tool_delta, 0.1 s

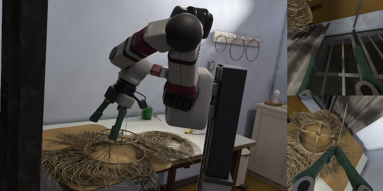R -99 273 1601, -35 70 -62, -93 -20 30, 0. L -92 280 871, -39 92 -8, 62 19 -76, 100. Camera 1355, 2 19 98, 99 -11 0

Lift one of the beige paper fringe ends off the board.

R512494496503517506501 L500500500
